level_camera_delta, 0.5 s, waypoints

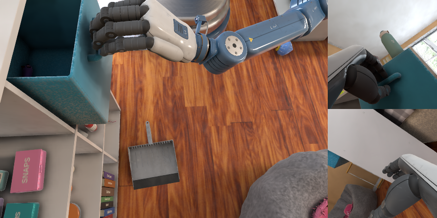R -294 815 681, 81 -10 -57, -57 6 -82, 136, tips 21 -15 175, 30 148 177, 6 149 178, -18 150 173, -40 147 146. L -129 380 322, -96 28 -4, 28 96 1, 22, tips 21 -45 176, 30 -87 177, 6 -89 177, -18 -87 173, -39 -87 155. Camera 1195, 0 93 37, 100 0 0

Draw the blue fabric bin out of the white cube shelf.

R500500500500500500500 L523485501499500482521t500512501i500487501m500488501r500485500l500484500
